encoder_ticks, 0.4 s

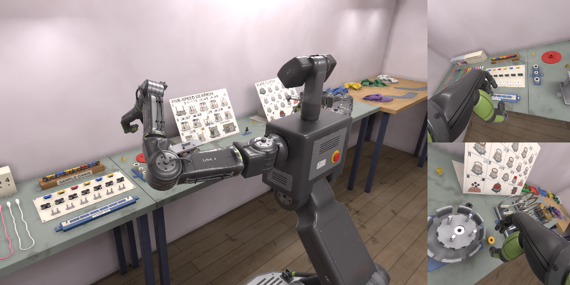R joints 85 70 -92 53 71 -52 38, 527 -679 92, 0 0 -100, 69 -72 0, 42, tips 15 18 124, 24 75 126, 6 75 125, -10 40 66, -21 39 60. L joints 100 79 -66 104 75 -93 55, 458 432 322, 9 -15 -98, -86 -50 0, 23, tips 17 -20 107, 16 -73 108, 6 -44 74, -10 -40 66, -22 -39 60. Torso joints 391. Base. Camera -528 873 769, 70 -57 -42, -63 -77 -1
3020,2839,999,2649,2852,1452,2476,42,15,18,124,24,75,126,6,75,125,-10,40,66,-21,39,60,3191,2942,1294,3235,2900,987,2671,23,17,-20,107,16,-73,108,6,-44,74,-10,-40,66,-22,-39,60,391,0,0,2048

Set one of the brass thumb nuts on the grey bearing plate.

2977,2803,979,2570,2863,1497,2523,42,15,18,124,24,75,126,6,75,125,-10,40,65,-21,39,59,3192,2942,1294,3235,2901,986,2671,23,17,-20,107,17,-74,108,6,-44,74,-10,-40,66,-21,-39,59,390,0,0,2048
